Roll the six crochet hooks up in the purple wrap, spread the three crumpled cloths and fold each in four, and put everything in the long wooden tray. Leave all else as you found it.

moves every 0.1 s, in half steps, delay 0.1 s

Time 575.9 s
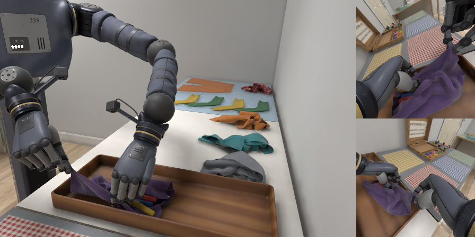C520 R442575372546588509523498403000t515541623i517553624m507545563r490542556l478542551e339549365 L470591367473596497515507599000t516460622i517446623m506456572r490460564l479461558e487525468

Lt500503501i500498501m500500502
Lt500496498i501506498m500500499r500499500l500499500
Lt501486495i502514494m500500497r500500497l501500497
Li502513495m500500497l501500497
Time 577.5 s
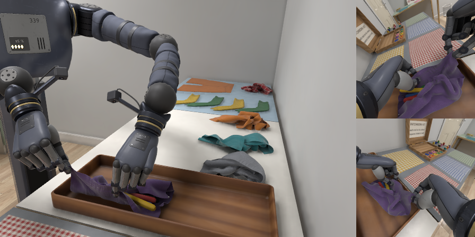C520 R442575372546588509523498403000t515541623i517553624m507545563r490542556l478542551e339549365 L471584368473596497515507599000t515460623i517447624m507455563r490458556l478459551e489520469

L500494500
L500498500
hold
hold
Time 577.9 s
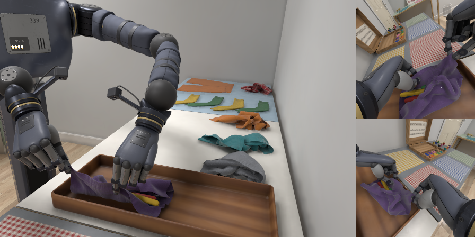C520 R442575372546588509523498403000t515541623i517553624m507545563r490542556l478542551e339549365 L471583368473596497515507599000t515460623i517447624m507455563r490457556l478458551e490519469

hold
hold
R499498503 L502494499
R500498504 L503488501
R501498506 L504486500
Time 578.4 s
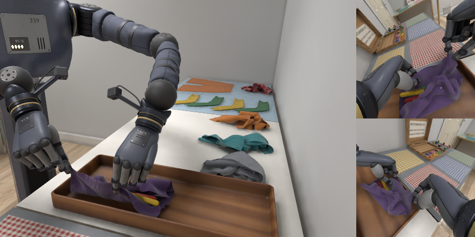C520 R442575373546588509523498403000t515541623i517553624m507545563r490542556l478542551e339549365 L471582368473596497515507599000t515460623i517447624m507455563r490457556l478458551e490519469

R501498508 L503488501
R501498506 L503486501
R500496504 L504486500
R500496504e503494497 L504486500
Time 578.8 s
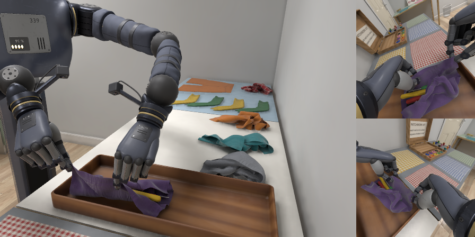C520 R442574374546588509523498403000t515541623i517553624m507545563r490542556l478542551e340549366 L472579368473596497515507599000t515460623i517447624m507455563r490457556l478458551e490517470

R502496505 L503488501
R501498506 L503488501
L504488500
R500498504 L504486500
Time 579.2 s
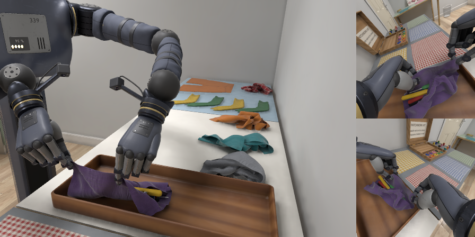C520 R443574375546588509523498403000t515541623i517553624m507545563r490542556l478542551e341548365 L473577368473596497515507599000t516460623i517447624m507455563r490457556l478458551e491516470

R500498504 L503488501
R502498504 L501492502
R501500502
L500498500
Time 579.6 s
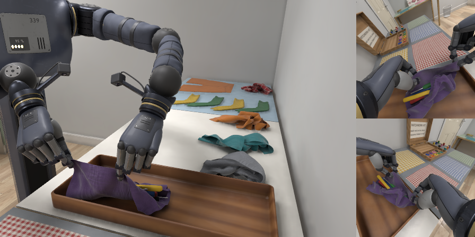C520 R443573376546588509523498403000t515541623i517553624m507545563r490542556l478542551e341549365 L473575368473596497515507599000t516460623i517447624m507455563r490457556l478458551e491515471

hold
hold
hold
hold
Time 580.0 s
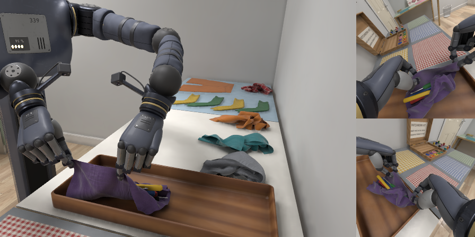C520 R443574376546588509523498403000t515541623i517553624m507545563r490542556l478542551e341549365 L473575368473596497515507599000t516460623i517447624m507455563r490457556l478458551e491515470

R498506495 L502500499501500506500
R497514488 L502502499502500514500
R498518486 L502502499504500518500
R498516486 L502502499504502518500
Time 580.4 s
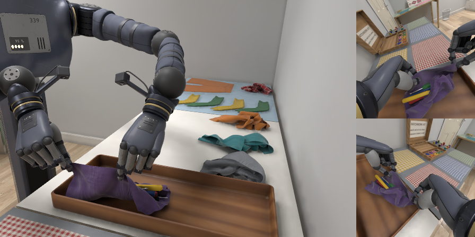C520 R442577373546588509523498403000t515541623i517553624m507545563r490542556l478542551e340549366 L473575368463593499514506599000t515460623i517447624m507455563r490457556l478458551e490518470

R499514487 L502502499501502517500
R499514487t501512496 L502504499501502517500
R499510492t501507498i501494498m500500502r500500502l501499501 L502502499503500516500
R499502498t500498500i500503500m500500505r500499503l501499503 L502502499504500518500
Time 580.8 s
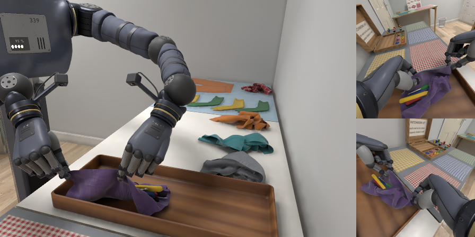C520 R442579371546588509523498403000t515541623i517553624m507545564r490542557l478542552e338549366 L473576368452588501514507599000t515460623i517447624m507455563r490457556l478458551e488522467

R501486502t500488502i499511502m500498508r500498508l501497506 L502502499504502518500
R503472503t500490502i499509502m500499509r500499505l501498507 L503502501503502516500
R505468502t499488501i498511501
R507472501t500494500i499505500m500500502r500500502l500500502e511488491
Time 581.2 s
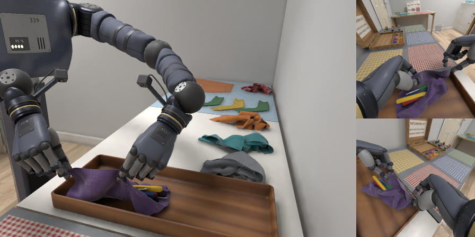C520 R443574371546588509523498403010t515529624i515564625m507543573r490541563l479539559e340548365 L473576368444583503515507599000t515460623i517447624m507455563r490457556l478458551e485525465

R509478500501506497500m499500502r500500502l500500501e515492495
R513480501499512494500t500499500
R520482500499514492500r500500502
R526486500499514494500
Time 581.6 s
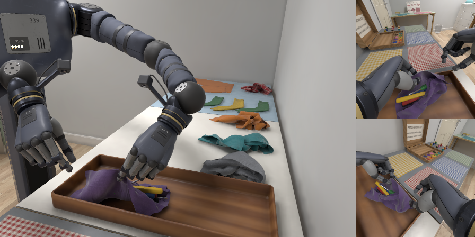C520 R446570371550587506516497401013t515527624i515566625m506543575r490541565l479539559e344548365 L473576368444583503515507599000t515460623i517447624m507455563r490457556l478458551e485525465

R531486497499514494500
R538488497501512493500
R542492497501512493500
R541494495499514494500
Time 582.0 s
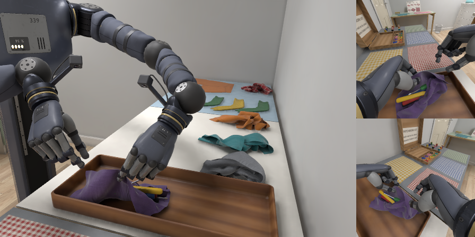C520 R455567370555584501505497400013t515527624i515566625m506543575r490541566l479539559e353549368 L474576368444583503515507599000t515460623i517447624m507455563r490457556l478458551e485525465

R525496498
R508498499499502498500
R499500498499500498500
hold
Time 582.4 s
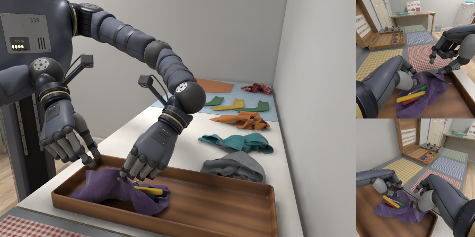C520 R458567370556583499503497400013t515527624i515566625m506543575r490541566l479539559e356549369 L473576368444583503515507599000t515460623i517447624m507455563r490457556l478458551e485525465

hold
L500500500
R501502502500504500500i500501500
R504504500500510500500
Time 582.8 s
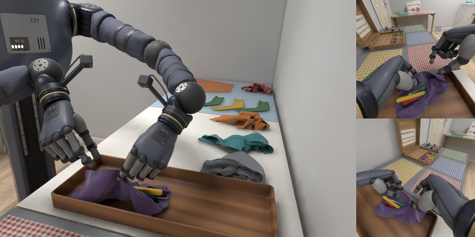C520 R458567370556583498502497400013t515527624i515566625m506543575r490541566l479539559e357550370 L474576368444583503515507599000t515460623i517447624m507455563r490457556l478458551e485525465

R509508500500516500500t500499500e524500509
R512510501500518500500
R509510500500518500500i499501500
R507510501500518500500
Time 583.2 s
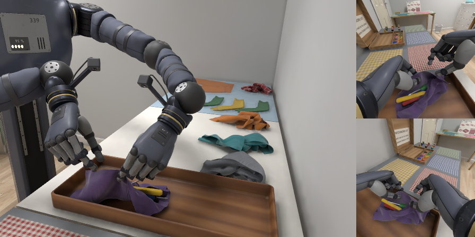C520 R460569369555583491489497401014t515526624i515567625m506543575r490541566l479539559e362550373 L474576368444583503515507599000t515460623i517447624m507455563r490457556l478458551e485525465

R506512499500516500500
R508514499
R508516499
R507516497
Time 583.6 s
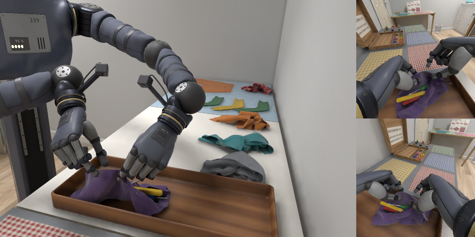C520 R462573369555583487482497402014t515526624i515567625m506543575r490541566l479539559e365552375 L474576368444583503515507599000t515460623i517447624m507455563r490457556l478458551e485525464

R505518498t500501500i500499500
R505520498
R505518498
hold
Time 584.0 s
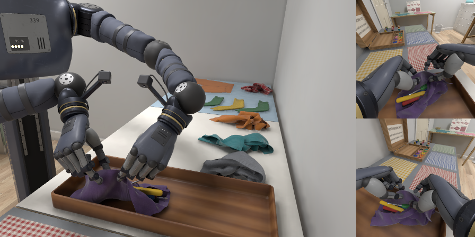C520 R463577368555583487482497402013t515527624i515566625m506543575r490541566l479539559e365553376 L473576368444583503515507599000t515460623i517447624m507455563r490457556l478458551e485525464

Ri500501500
hold
hold
hold
hold
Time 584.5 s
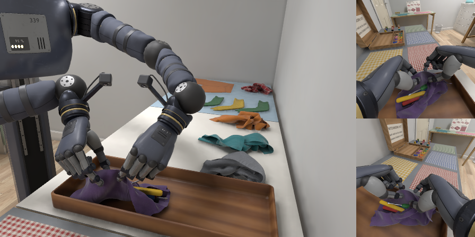C520 R463577368555583487482497402013t515527624i515567625m506543575r490541566l479539559e365553377 L473576368444583503515507599000t515460623i517447624m507455563r490457556l478458551e485525465

hold
R500500500t500501500
R502504499t500503500i500498500m500500499
R504506498t501508498i501493498m500500497r500500498l500500499
R502504499t500501500i500499500m500500499r500499500l501500500
Rt500505499i500495499r500500499l500500499
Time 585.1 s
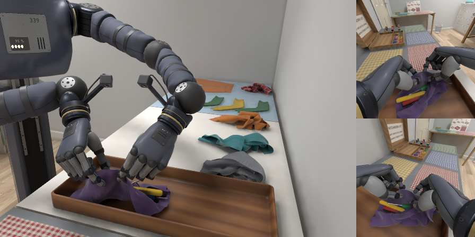C520 R463577368555583487482497402007t515532624i516563625m506543573r490540565l479539559e365553377 L474576368444583503515507599000t515460623i517447624m507455563r490457556l478458551e485525465

Rt499499501i499501501m500500502r500500501l500500501
Rt500502500i500498500m500500501
Rt501509498i501492498m500500498r500500498l501500498
Rt500501500i500499500m500501500r500500501l501500500
Rt500505499i500496499m500500499r500500499l501500499
Rt499500502i499501502m500500502r500500502l500500501
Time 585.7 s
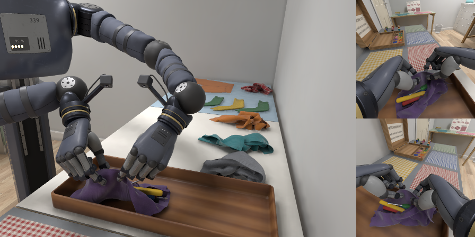C520 R463577368555583487482497402000t516536623i516559624m506544573r490540565l479539559e365553377 L473576368444583503515507599000t515460623i517447624m507455563r490457556l478458551e485525465

Ri500499501l500500501
Rt500501501i500499501
Rt500505500i501495500
Rt500506500
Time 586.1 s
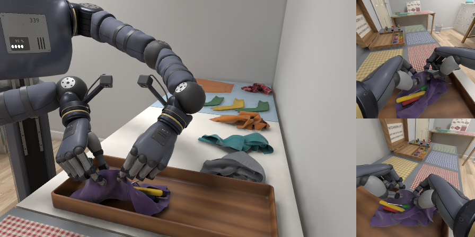C520 R463577368555583487482497402000t515538625i516557626m506543574r490540566l479539560e365553377 L473576368444583503515507599000t515460623i517447624m507455563r490457556l478458551e485525464

Ri501495500
Rt500506500i500495500
Rt500506499i501494499
Ri501493498
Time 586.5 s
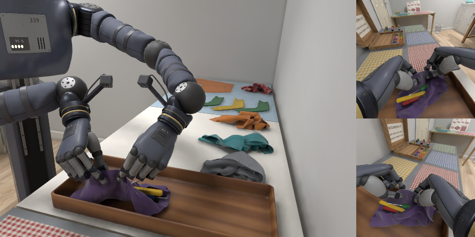C520 R463577368555583487482497402000t515541626i516555627m506543574r490540566l479539560e365553377 L473576368444583503515507599000t515460623i517447624m507455563r490457556l478458551e485525464

Rt500506499i500495499
Rt501513496i502490496m500500499r500500499l500500499
Rt502520494i503483494m500500497r500500497l501500497
Rt502523491i504478491
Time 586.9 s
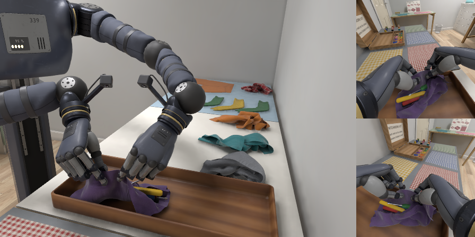C520 R463577368555583487482497402000t515543626i517556627m506544573r490540565l479539559e365553377 L473576368444583503515507599000t515460623i517447624m507455563r490457556l478458551e485525465

Rm500500497r500500497
Rm500500497r500500497l501500497
Rm500500497
Rm500500497r500500497
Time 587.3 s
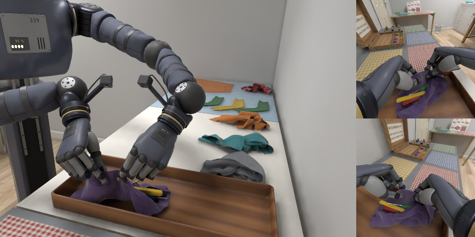C520 R463577368555583487482497402000t512544625i516554626m506544570r490540562l479539556e365553377 L473576368444583503515507599000t515460623i517447624m507455563r490457556l478458551e485525464

Rm500500497r500500497l500500498
Rm500500497l500500498
Rm500500497r500501497
Rm500500497l500501498
Rm500500497 L499500498
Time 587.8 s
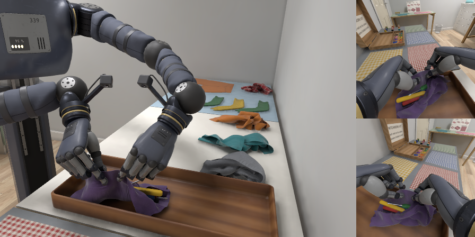C520 R463577368555583487482497402000t512544625i516554626m506544565r490541557l479540552e365553377 L473576368444583503515507599000t515460623i517447624m507455563r490457556l478458551e485525465

Rr500501499 L499502492
Rm500501498l500501499 L499504483
Rr499501499 L497504477
Rr499501499l500501500 L495504478
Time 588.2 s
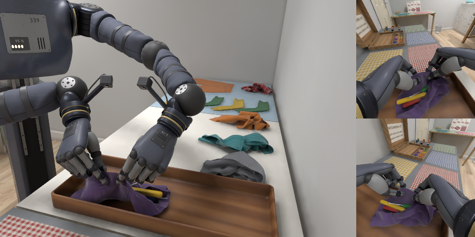C520 R463577368555583487482497402000t512544625i516554626m506545563r490542557l478541551e365553377 L473577365444583503515507599000t515460623i517447624m507455563r490457556l478458551e482525460

Rr499501499l500501500 L497502488t501492497i501507497m500500502r500501502l500500501
R500500500r500501499 Lt500502500i500498500m500501503r500501504l500501503
Lt500508501i499491501m500501509r500503507l501502507
Lt500509501i499490501r500502508
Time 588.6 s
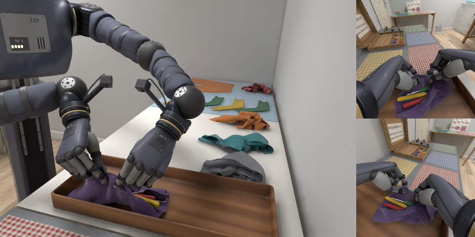C520 R463578368555583487482497402000t512544625i516554626m506545563r490543556l478542551e365553377 L473577363444583503515507599000t515464623i516443625m507456569r490459561l478460556e481525458

Lt500508501
L502496499t500503501i499497501m500501503r500500502l500501502
L507480497m500500502r500500501
L514464496r500500501l500500501
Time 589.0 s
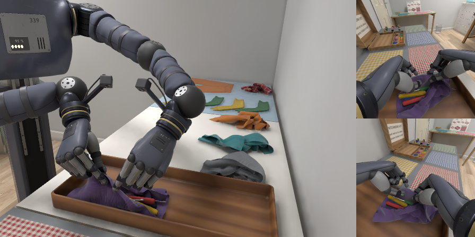C520 R463578368555583487482497402000t512544625i516554626m506545563r490543556l478542551e365553377 L474574362444583502515507599007t515469625i515437626m507457574r490460565l478461559e481524458

L519464498
L523474498t500498499i501503499
L527486501499496494500t500498500i501502500
L532496503499492487500t500499500i500502500e518486521
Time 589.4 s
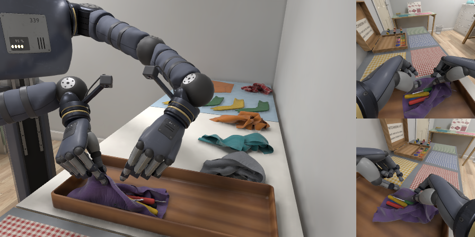C520 R463578368555583487482497402000t512544625i516554626m506545563r490543556l478542551e365553377 L480570362447585501513507599005t515467624i516439625m507456574r490460566l479461559e481521457

L540498511498490486500t500496499i500505499r500500499e525484528
L544498516498490486500t500497500i500503500r500499500
L542500516498490486500t500497499i501504499r500500499
L538500516498490486500t500493498i501507498m500500498r500500498l500500498
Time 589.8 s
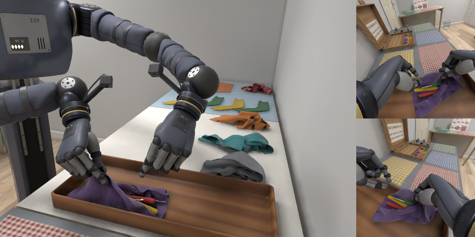C520 R463578368555583487482497402000t512544625i516554626m506545563r490543556l478542551e365553377 L489570365457590496506507600000t515464624i516443625m507456574r490460566l479461559e486518463

L533504516500490485500t499500500i500501500m499500500r500500501l501500500
L529510516500490485500t500496499i500504499m500500499r500500499l500500499
L524520516501490487500t500502502i500498502m500500501r500500501l500500501
L524528516499490487500t500499501i500502501l500500501
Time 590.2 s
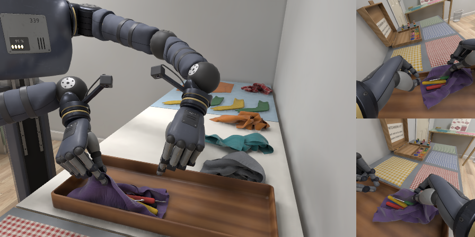C520 R463578368555583487482497402000t512544625i516554626m506545563r490543556l478542551e365553377 L496573369467594493499507600000t515462624i516446625m507456573r490460565l478461559e490517470

L522538515499490487500t500499501i500502501r500500501
L518538516501490487500t500496500i500504500
L508524509500494491500t500495500
L503508503t500496499i501506498e503494501
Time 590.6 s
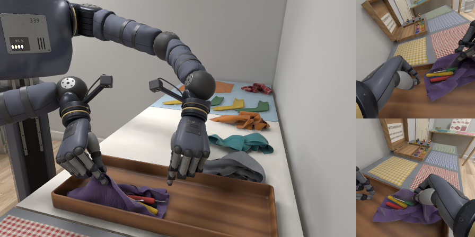C520 R463578368555583487482497402000t512544625i516554626m506545563r490543556l478542551e365553377 L499579371474596492494507600000t515460625i516448626m506456574r490460566l479461560e492518474

Lt501489496i502512495m500500498r500500498l500500498
Lt500495498i501505498m500500497r500500497l501500497
Lt500496499i500499500m500500497
Lm500500499r500500499l500500499
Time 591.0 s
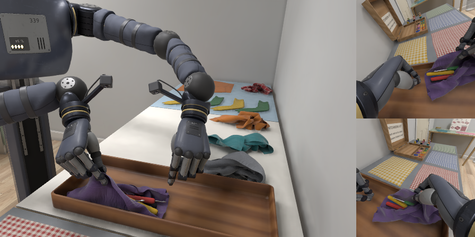C520 R463578368555583487482497402000t512544625i516554626m506545563r490543556l478542551e365553377 L499579371475596492494507600000t515462625i517450625m507456571r490460564l479461557e492518474

Lm500500501r500500501l500500501
Lt500496499m500500502r500500502l500500502
Li500498500m500500502
Lm500500502
Lr500500501l500500501
hold
hold
Lt500497499
hold
hold
Lt500496499
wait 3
Lt500497499
hold
hold
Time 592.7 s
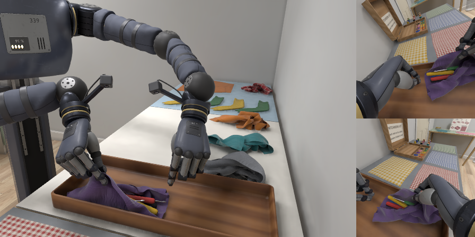C520 R463578368555583487482497402000t512544625i516554626m506545563r490543556l478542551e365553377 L499579371474596492494507600000t514462625i517450625m506456574r490460566l479461559e492517474

Lt500496499
Li500499500
hold
hold
Lt500497499i500498500
hold
hold
Li500499500
Lt500496499
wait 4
Lt500497499i500498500
hold
L500500500
L500514489t500496499
L499534478i500499500
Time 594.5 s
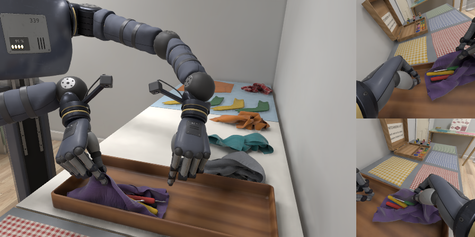C520 R463577368555583487482497402000t512544625i516554626m506545563r490543556l478542551e365553377 L499581370475596492494507600000t514462625i518450625m506456574r490460566l479461559e491518472

L498540475r500500499
L495536478
L494530485t500497499
L492526492
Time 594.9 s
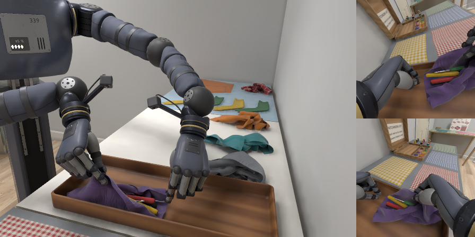C520 R463578368555583487482497402000t512544625i516554626m506545563r490543556l478542551e365553377 L498589366474596492494507600000t514462625i518450625m506456574r490460565l479461559e486524466

L491520495
L488516499
L485508500
L486504504l500500499
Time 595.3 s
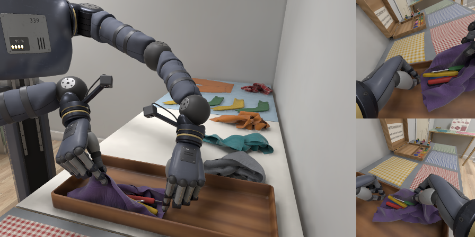C520 R463578368555583487482497402000t512544625i516554626m506545563r490543556l478542551e365553377 L496592365474596492494507600000t514462625i518450625m506456574r490460565l479461559e485526465

L487500506m500500499
L487498506
L486498504
L486500504
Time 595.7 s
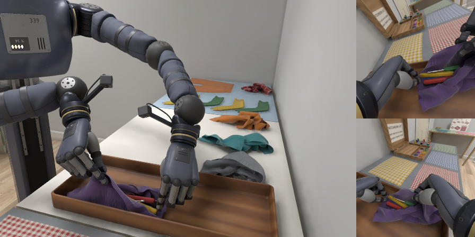C520 R463578368555583487482497402000t512544625i516554626m506545563r490543556l478542551e365553377 L493592366475596492494507600000t514462625i518450625m507456573r490460565l478461559e487525468

L486500504
L486498504
L490498502t500496499
hold
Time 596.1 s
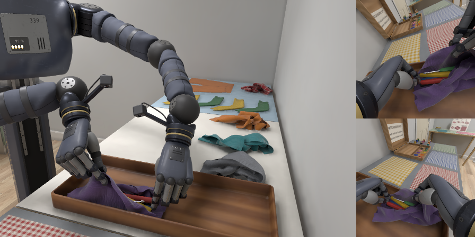C520 R463578368555583487482497402000t512544625i516554626m506545563r490543556l478542551e365553377 L490592367475596492494507600000t514462625i518450625m507456573r490460565l478461559e488525469

hold
Li500498500
hold
hold
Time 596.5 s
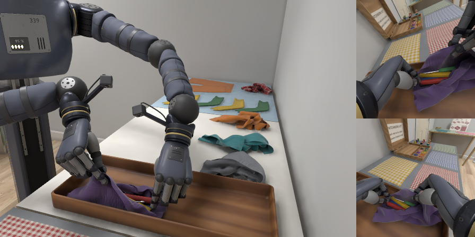C520 R463578368555583487482497402000t512544625i516554626m506545563r490543556l478542551e365553377 L490592367475596492494507600000t514462625i518450625m507456573r490460565l478461559e488525469

hold
Lt500497499
hold
hold
hold
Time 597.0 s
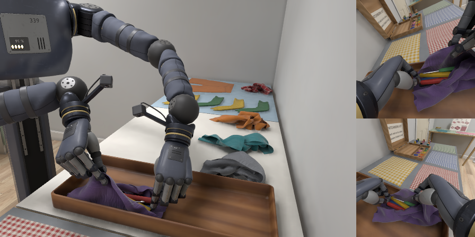C520 R463578368555583487482497402000t512544625i516554626m506545563r490543556l478542551e365553377 L490592367474596492494507600000t514462625i518450625m507456573r490460565l478461559e488525469

hold
hold
hold
L500500500
hold
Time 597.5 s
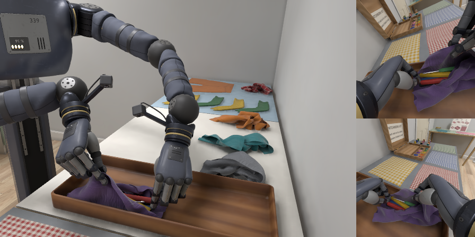C520 R463578368555583487482497402000t512544625i516554626m506545563r490543556l478542551e365553377 L490592367475596492494507600000t514462625i518450625m507456573r490460565l478461559e488525469

hold
hold
hold
hold
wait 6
